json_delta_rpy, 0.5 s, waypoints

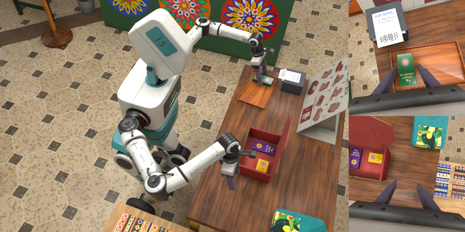R 515 -233 981, 20 1 -98, 1 -100 0, 70. L 492 519 873, 34 -4 -94, -11 -99 0, 76. Base. Camera 544 -918 2233, -25 57 -78, 93 37 -2

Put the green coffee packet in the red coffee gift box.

{"right": {"position": {"x": -0.3, "y": 0.2, "z": 0.2}}, "left": {"rotation": {"roll": -0.1, "pitch": 0.0, "yaw": 0.0}, "grip": 0.53}}
